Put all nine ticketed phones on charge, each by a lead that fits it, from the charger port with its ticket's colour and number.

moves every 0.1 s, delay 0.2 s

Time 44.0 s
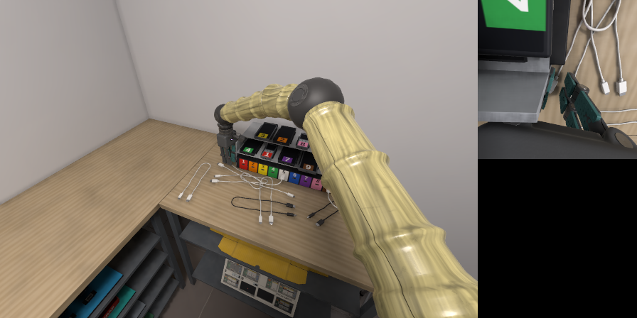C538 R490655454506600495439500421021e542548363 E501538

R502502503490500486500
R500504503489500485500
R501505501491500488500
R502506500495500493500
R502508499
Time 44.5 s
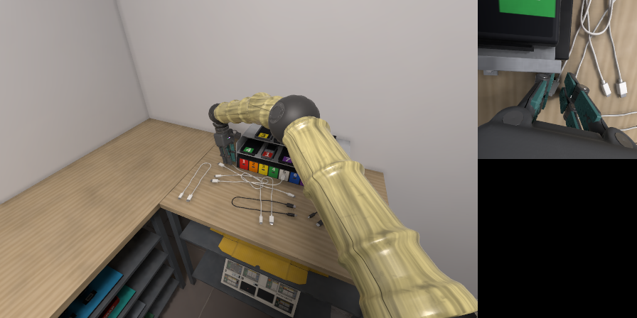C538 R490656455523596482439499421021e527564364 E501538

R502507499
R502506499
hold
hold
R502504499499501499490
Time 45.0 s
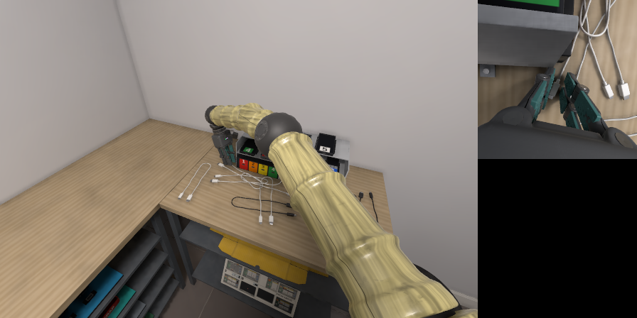C538 R490657456527594480439500421021e524568364 E501538

R502503499499501499490
R502503499499500500490
R501502498499500500494
R501502499500500500494
R500502499500500500494
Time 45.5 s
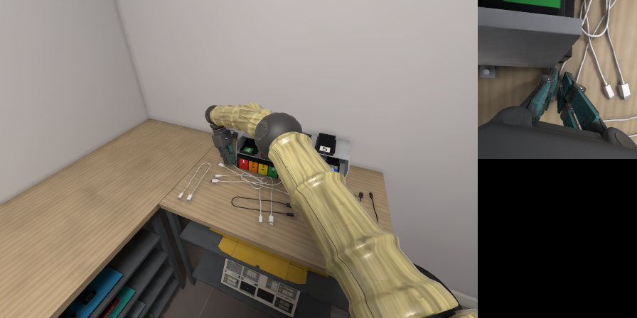C538 R490657456527594479439500421012e524568364 E501538

hold
hold
R500484498
R499465495499501500500
R495449487500505500500
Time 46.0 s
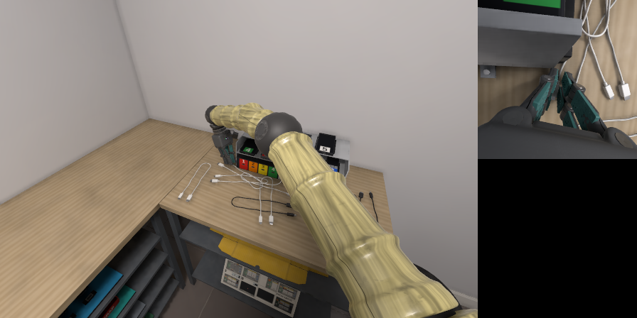C538 R490657456527594479439500421011e524568364 E501538

R491445477500509500500e512448493
R491445471499515500500e516446490
R496449467499521500500e519446488
R511458465499526500500
R529469464499529500500
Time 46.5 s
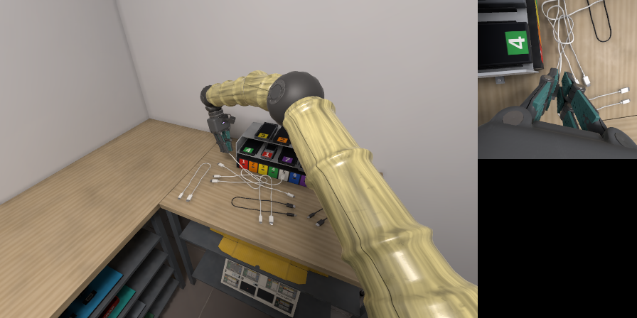C538 R487630445523594476426501432011e530544360 E501538

R545482468499530501500
R552493472498530501500
R554498475498530501500
R554499476499529500500e552473483
R556499478500529500500e551476481
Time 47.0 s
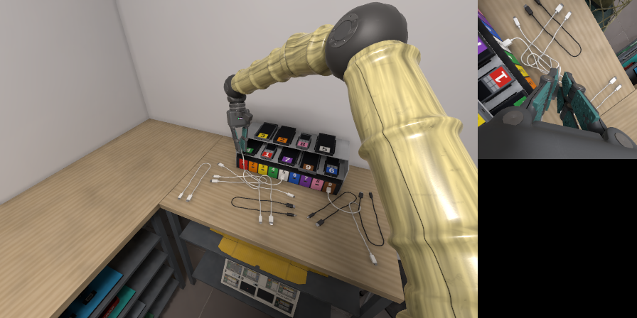C538 R509619426505594466401500485011e557513350 E501538

R556499485500529500500e546482483
R551500505499526500500
R543502526499521500500
R532509538499514499500
R522514539500508499500
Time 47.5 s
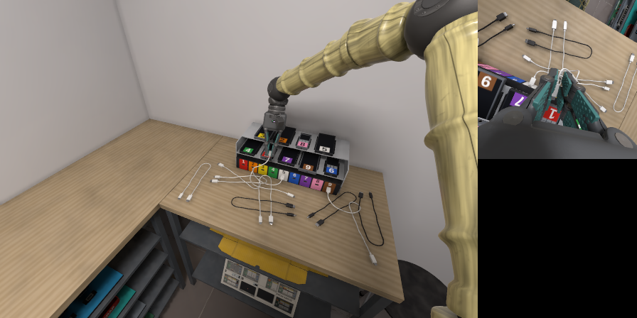C538 R535619423489594468405499530011e576506344 E501538

R513512534
R509506526501501500500
R505502514
hold
R500500500
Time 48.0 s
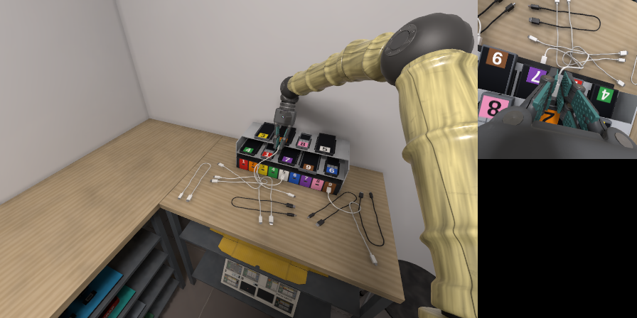C538 R545624440485594468409500541011e577521352 E501538

hold
hold
hold
hold
hold
hold
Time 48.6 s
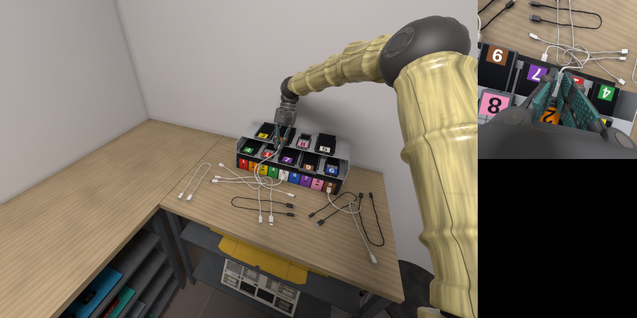C538 R545624441486594469409500541011e577521352 E501538

hold
R500500502
R500499504
R501500505
R502500504
R502500504
R502501505
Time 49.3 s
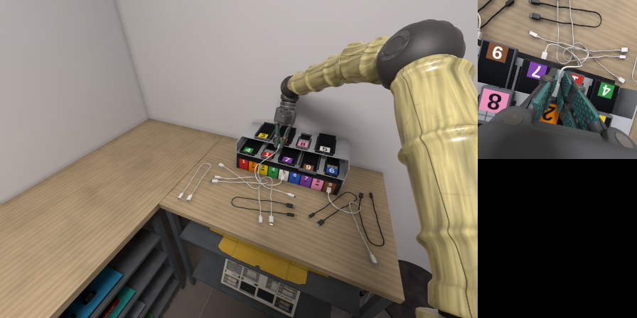C538 R546624443486594469409500541011e577522353 E501538

hold
hold
R501501502
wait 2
R502501505
R503501507
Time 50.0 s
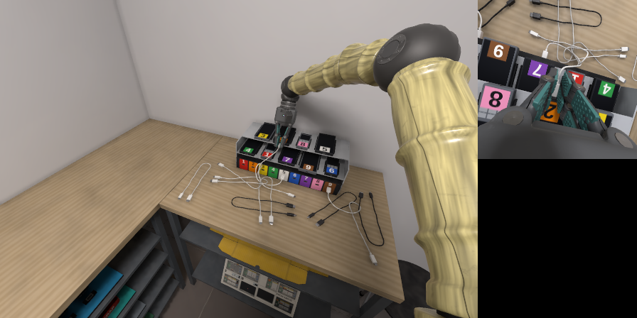C538 R546624444486594468409500541011e577523354 E501538

R503501507
R503501507
hold
R502501506
R501501503
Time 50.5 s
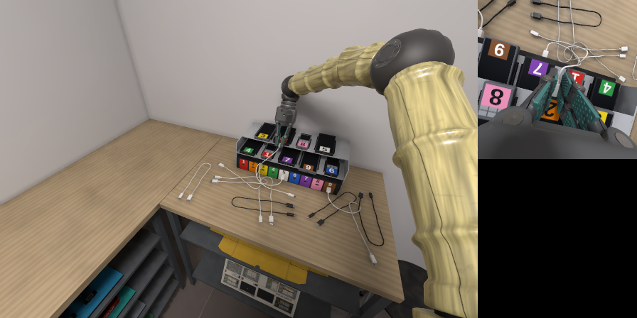C538 R547624445485593467409500541011e576526355 E501538

R500501500
R500501499
hold
hold
R500501500500500500519
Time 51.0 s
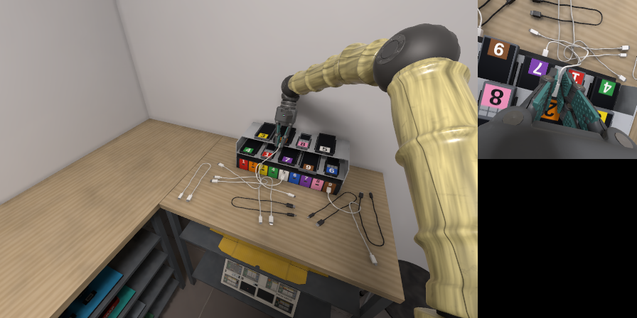C538 R547624444486594469409500541011e576523353 E501538

hold
hold
R500500500
R498491497e504496498
R495476493
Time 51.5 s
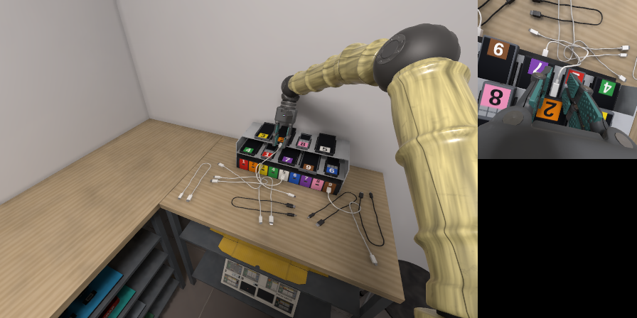C538 R547624444486594469409500541030e576523353 E501538

R483469488501497500500
R463475483501491499500
R448487482502483499500
R444495482503474499500
R446499482504467499500e470491497
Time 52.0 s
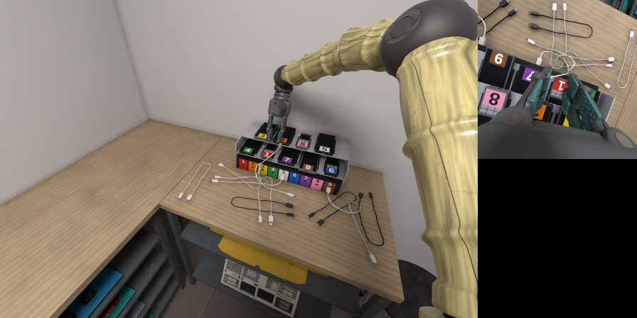C538 R536613438489594469405500532030e574515350 E501538

R448499483505462500500
R447499483505459501500
R447500484505458502500
R447501485505458503500
R448503486505459504500e483497498
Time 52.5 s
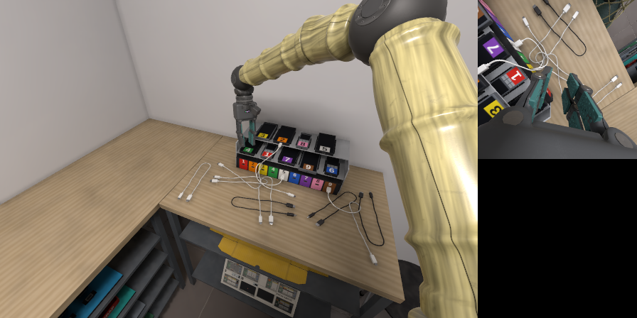C538 R504612428510597479409500458030e555508347 E501538

R453513488505459504500e489504502
R459529491504459505500
R471544495502461506500
R486553500501466505500
R497557502501473504500e508531518
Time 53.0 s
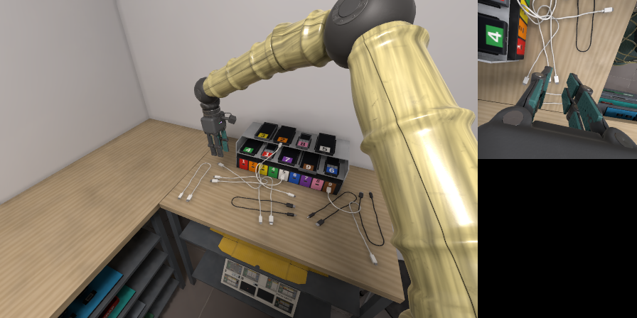C538 R480623423512599495465500406030e548513349 E501538

R500554502501483503500e507531517
R501546501501491502500
R501535500
R501522500
hold
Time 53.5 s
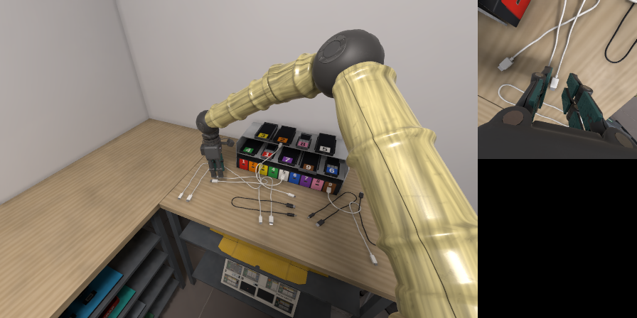C538 R479648424509600499495500400030e549526356 E501538

hold
R500499499
hold
R500500500
R501500500
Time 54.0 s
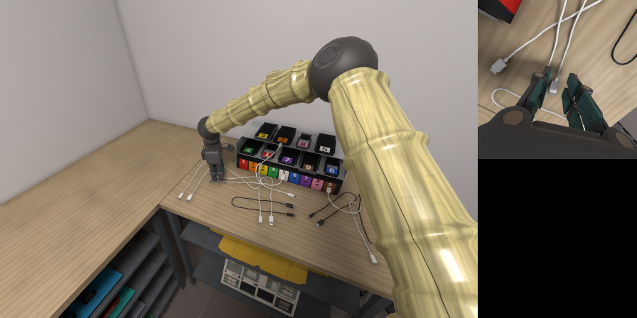C538 R479652424509600500494500400030e548528357 E501538

R509504495
R517507491
R516508493
R508509497
R502509499
R500507501
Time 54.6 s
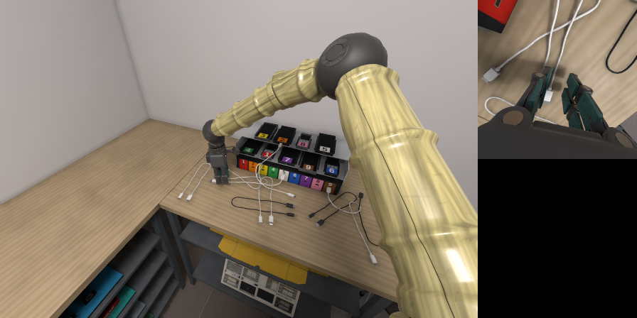C538 R484655421509600500494501400030e552527357 E501538

R500504505
R499502508
R493501507
R487500503e494507503
R487502500e494508503
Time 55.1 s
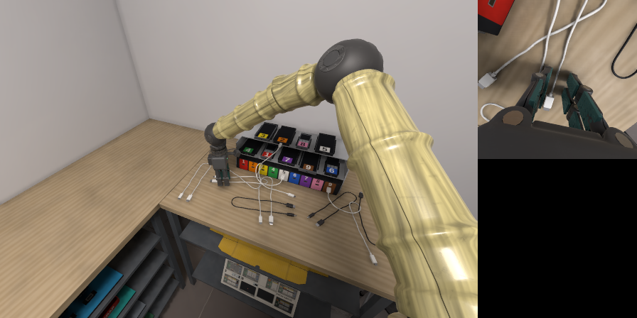C538 R485658423509600500494500400030e551530358 E501538

R490503501e493506502
R494502501e495503501
Re498501500
hold
R499502499
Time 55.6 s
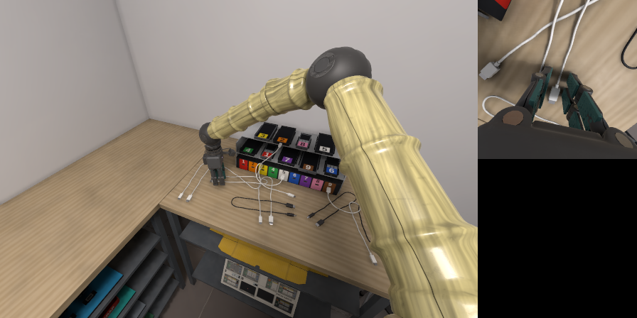C538 R480659424509600500494500400030e548533359 E501538

hold
hold
R499502499500500500490
R499502499500500500490
R499502500500500500473
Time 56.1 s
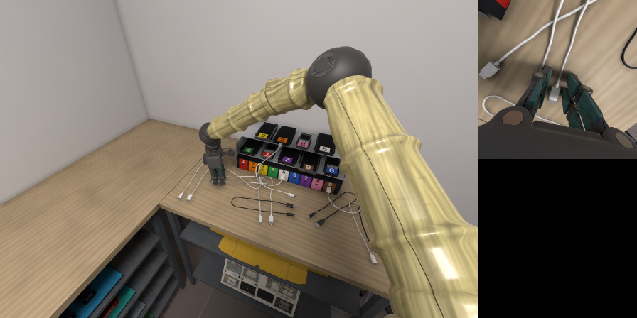C538 R480659424509600500494500400030e548533359 E501538

hold
hold
hold
R500493500
R500477500
R506461494500505500500
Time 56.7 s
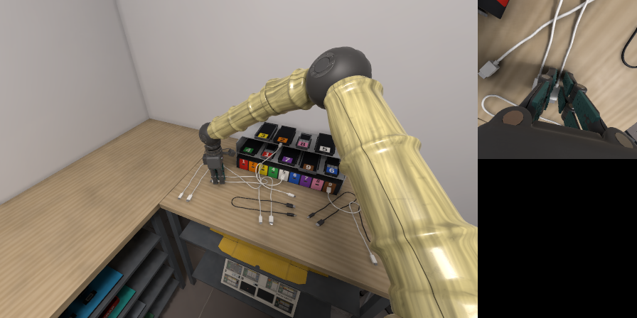C538 R480659424509600499494500400015e548532359 E501538

R518456484500513500500
R529463474500524500500
R537478467499535500500e524460478
R540491464498542500500
R540497465498545500500
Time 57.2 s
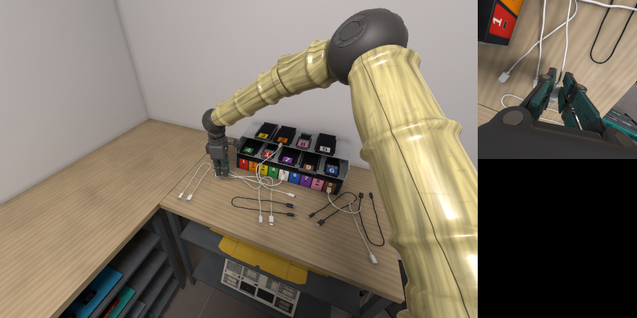C538 R488640416508600499468501405015e557512349 E501538

R541498472499546500500
R543499481499546499500
R544501494499547499500e512485487
R543501509499546500500
R542503520499544500500
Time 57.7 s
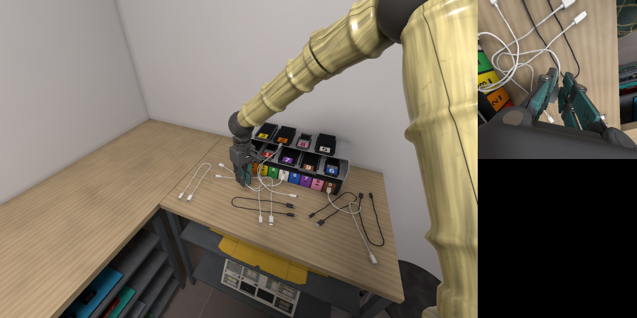C538 R508639402504600493412500453015e562499340 E501538

R540507527500542500500
R533517526500535499500
R522530521500523499500
R514532518501512499500
R510520519501505500500
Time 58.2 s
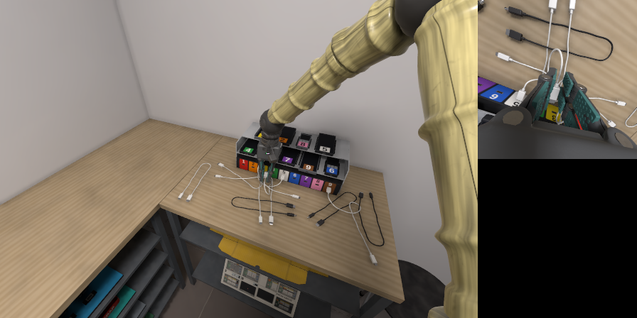C538 R531644412497600491406500534015e566503342 E501538

R507507515
R504502507
hold
hold
hold
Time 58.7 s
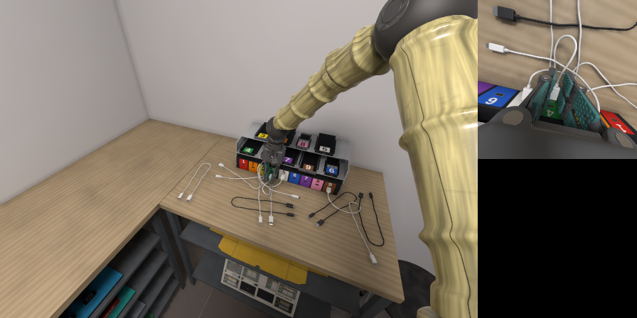C538 R535652419496600492409500541015e567508346 E501538

hold
R500500501
R501499503
R502499505
R503500505e504504502
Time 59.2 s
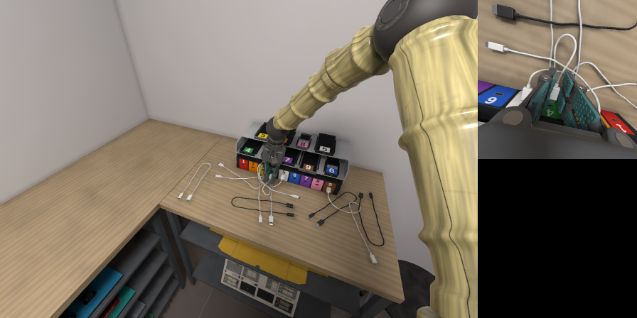C538 R536652420496600492409500541015e567509346 E501538

R502500505e504504502
R502501505e503504502
hold
hold
hold
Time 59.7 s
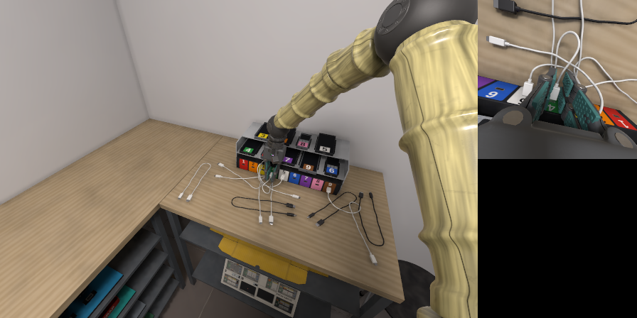C538 R536652422496600492409500541015e568510347 E501538

R502501505
R503501508
R504501509
R504501509
hold
R503501506
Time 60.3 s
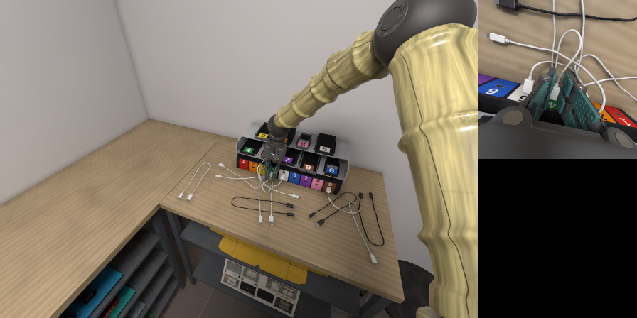C538 R537652424496599491409500541015e569511348 E501538

R501501503
R500501500
R500501499
hold
hold
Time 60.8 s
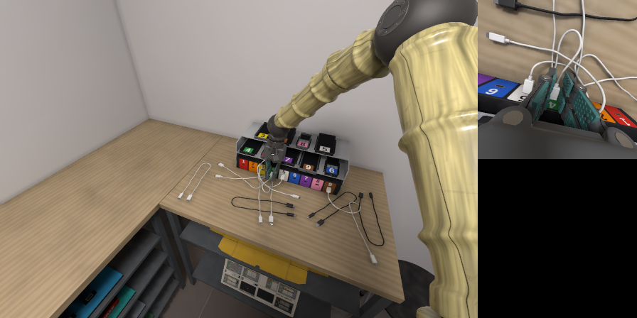C538 R537652423496600492409500541015e568510347 E501538

R500501500500500500510
R500501500500500500507
hold
hold
R499499499e506502501
Re516505501
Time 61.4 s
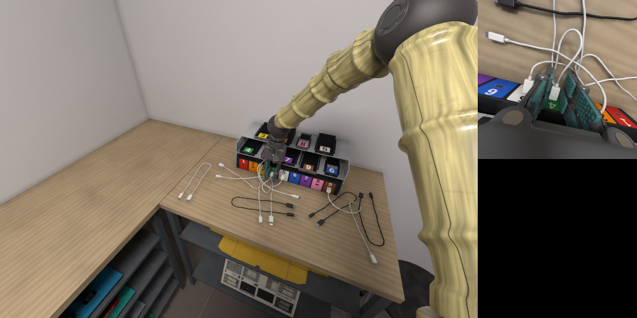C538 R537652423496600492409500541022e568510347 E501538

Re523508502
Re525510502
Re525511502
R499494499e522507499
R498481495e514493493
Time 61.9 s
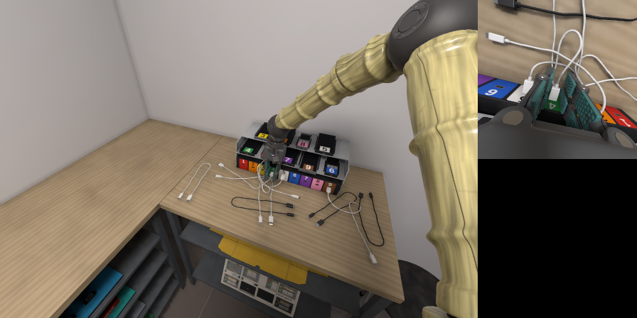C538 R537652423496600492409500541022e579514348 E501538

R495468487500503500500e505478485
R489462474500511500500e496464477
R485465464499521500500e489458472
R484470462499532500500e480457470
R484476464499540500500e473459470
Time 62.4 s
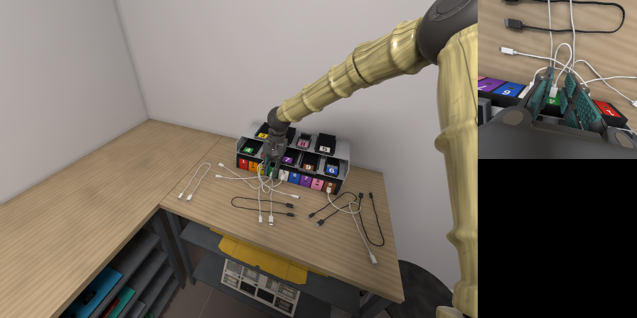C538 R534641417496600493412499548022e582506341 E501538

R485480468499544500500e468462470
R486481471499544500500e465466471
R488482473499545500500e463468469
R489482473499545500500e460470467
R490482473500544500500e461473465
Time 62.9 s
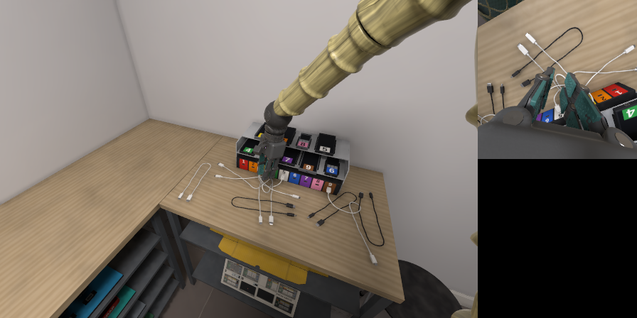C538 R526627398492600497466500594022e567484325 E501538

R491484472500544500500e463476465
R492490470499544500500e459480467
R494500471499544500500e453488473
R496516478499544500500e451499487
R499531487499543500500e453511503
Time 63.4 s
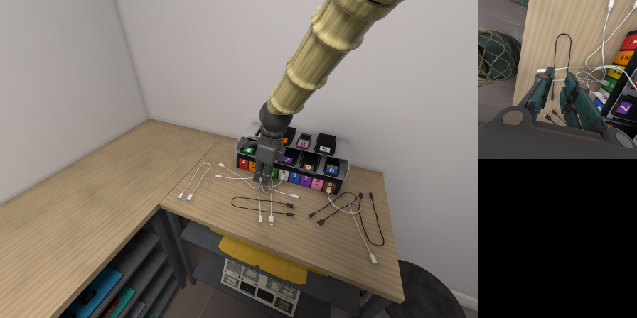C538 R521619382493600505555500583022e540469304 E501538

R503543496500543500500e462521518
R504548500500540500500e480525530
R503547500500529500500e493526535
R502543500500517500500e497525532
R501534500500508500500e497522525
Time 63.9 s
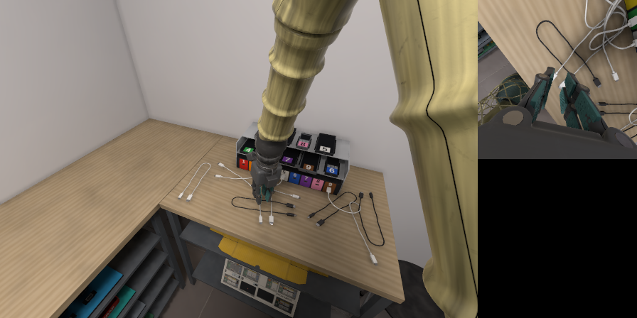C538 R521636377498600508597500526022e525476310 E501538

R500524499e499515517
R500511499e500507509
Re500502502
hold
hold
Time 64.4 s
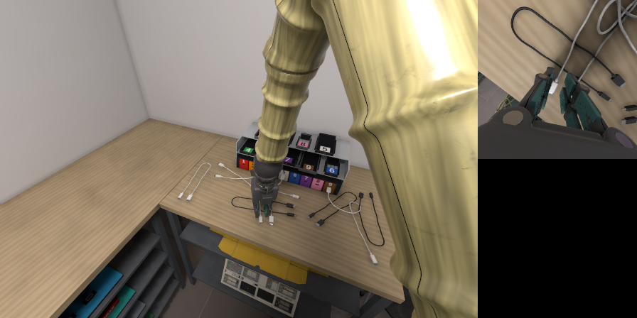C538 R522652377499600508600500509022e524486322 E501538

hold
R499486500500498500500
R499473500500492500500
R497476498501477500500
R495490497500462500500e534492501
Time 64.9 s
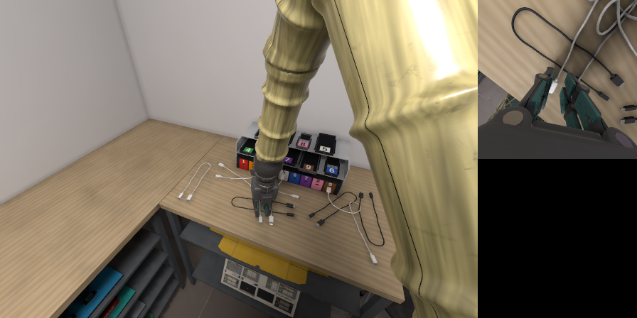C538 R521650377499600508599500511022e524484320 E501538

R494498499500455500500e540497509
R494498498500454500500e540500509
R495497495500454500500
R496497494500454500500
R498499494500454500500
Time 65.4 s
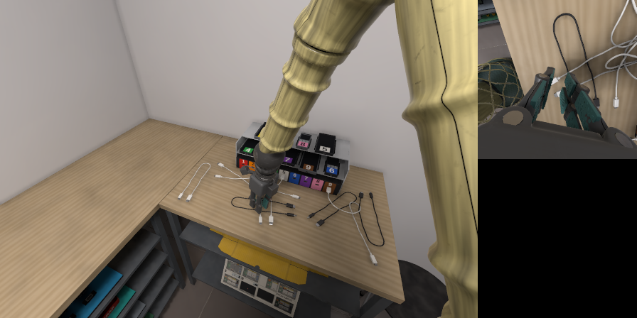C538 R519644375494600506571500571022e540480319 E501538

R499500494500454500500e540508511
R499501493499454500500
R500501493500454500500
R502502493500455500500e537513510
R503501494500454500500
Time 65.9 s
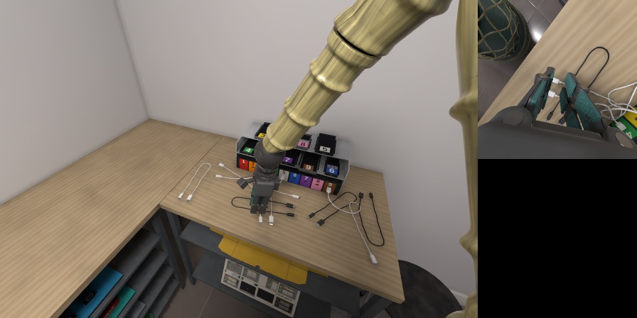C538 R518643372492600499490500600022e560483324 E501538

R504501495500454500500
R504502495500454500500e535518510
R505502496499454500500
R506502498499454500500
R507501499500454500500e526518508
